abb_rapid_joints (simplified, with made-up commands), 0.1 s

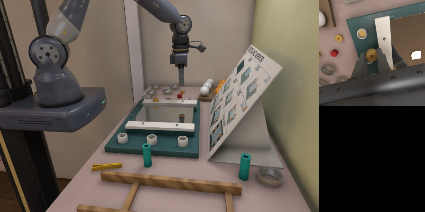R joints -27 42 86 0 52 -158, 477 216 128, 0 1 -100, 9 -100 -1, 23. Torso joints 535. Base. Camera 558 -659 375, -19 91 -37, 98 18 -5
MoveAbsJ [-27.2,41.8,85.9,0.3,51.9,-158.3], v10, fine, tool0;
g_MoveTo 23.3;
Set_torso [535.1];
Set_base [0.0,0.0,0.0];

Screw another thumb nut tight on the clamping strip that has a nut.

MoveAbsJ [-24.0,42.0,87.5,-0.2,50.7,-162.8], v200, fine, tool0;
g_MoveTo 0.0;
